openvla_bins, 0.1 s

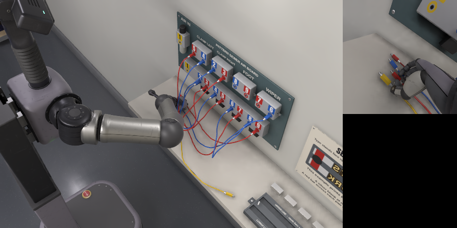R 21 -23 1660, -14 41 90, 82 -46 34, 6, tips 14 26 90, 15 53 92, 6 37 63, -9 34 56. Base. Camera 1269, -4 -63 -77

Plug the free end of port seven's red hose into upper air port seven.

128 128 128 128 128 128 6 128 128 128 128 126 128 128 128 128 128 128 128 128 128 128
